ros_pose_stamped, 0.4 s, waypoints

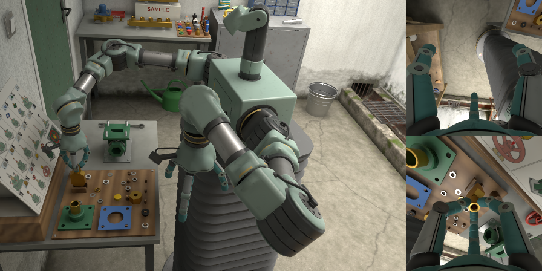R 557 -154 114, 0 0 -100, -3 -100 0, 15, tips 0 -15 146, 13 8 146, -14 8 146. L 278 299 365, 0 0 -100, 50 -87 0, 142, tips 0 82 147, 71 -41 147, -71 -41 147. Base. Camera 487 890 967, -29 -77 -57, -95 29 9
right_pose: {position: {x: 0.5569, y: -0.1538, z: 0.1143}, orientation: {x: 1.000, y: -0.015, z: 0.002, w: 0.001}}
right_gripper: {position: 0.0152}
right_thumb: {thumb_x: 0.0000, thumb_y: -0.0152, thumb_z: 0.1460}
right_index: {index_x: 0.0132, index_y: 0.0078, index_z: 0.1460}
right_middle: {middle_x: -0.0143, middle_y: 0.0079, middle_z: 0.1460}
left_pose: {position: {x: 0.2782, y: 0.2987, z: 0.3654}, orientation: {x: 0.967, y: 0.256, z: 0.000, w: 0.000}}
left_gripper: {position: 0.1421}
left_thumb: {thumb_x: 0.0000, thumb_y: 0.0820, thumb_z: 0.1466}
left_index: {index_x: 0.0711, index_y: -0.0410, index_z: 0.1465}
left_middle: {middle_x: -0.0711, middle_y: -0.0410, middle_z: 0.1465}
base: {forward: 0.0000, left: 0.0000, turn_left: 0.000}

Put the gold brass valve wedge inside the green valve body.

right_pose: {position: {x: 0.5567, y: -0.1529, z: 0.1331}, orientation: {x: 1.000, y: -0.019, z: -0.001, w: -0.002}}
right_gripper: {position: 0.0004}
right_thumb: {thumb_x: 0.0000, thumb_y: 0.0067, thumb_z: 0.1331}
right_index: {index_x: -0.0127, index_y: -0.0082, index_z: 0.1261}
right_middle: {middle_x: 0.0127, middle_y: -0.0081, middle_z: 0.1260}
left_pose: {position: {x: 0.2778, y: 0.2990, z: 0.3654}, orientation: {x: 0.967, y: 0.256, z: 0.000, w: 0.000}}
base: {forward: 0.0000, left: 0.0001, turn_left: 0.000}
